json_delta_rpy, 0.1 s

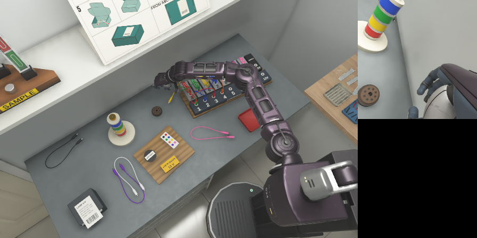R 474 -576 179, -2 -10 -99, 97 -23 0, 11, tips 14 22 91, 14 57 91, 5 36 62, -8 33 56, -18 33 50. Base. Camera 437 96 1261, -2 -42 -91, -100 9 -2

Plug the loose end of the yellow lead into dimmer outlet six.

{"arm": {"position": {"x": -10.8, "y": -13.3, "z": -22.0}, "rotation": {"roll": 3.1, "pitch": -1.0, "yaw": -3.4}}}
